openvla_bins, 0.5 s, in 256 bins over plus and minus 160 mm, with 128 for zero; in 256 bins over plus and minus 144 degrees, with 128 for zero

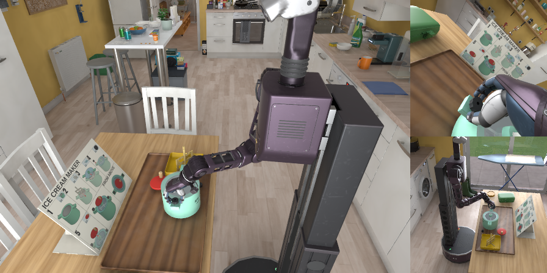R -118 256 1056, 2 82 57, -100 -4 9, 31, tips 13 18 105, 20 61 106, 5 61 105, -9 36 48, -18 35 44. Base. Camera 956, -2 -83 -56

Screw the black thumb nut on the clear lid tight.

128 128 128 127 83 98 110 128 128 128 128 128 128 128 128 128 128 128 132 128 128 131 128 128 128
